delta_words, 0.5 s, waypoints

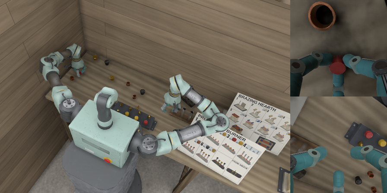R 255 1120 727, 0 100 0, -91 0 42, 41, tips 0 -29 147, 25 14 147, -25 14 147. L -371 1366 1166, 0 100 0, -91 0 42, 20, tips 0 16 146, 16 -9 146, -16 -10 146. Base. Camera 2232, 8 81 58, 99 -10 0

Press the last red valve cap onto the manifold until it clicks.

R right 0 open 1i500500501m500500501 L right 147 up 75 near 51 cw 16 close 15t500486493i482510490m518511490 B500500500
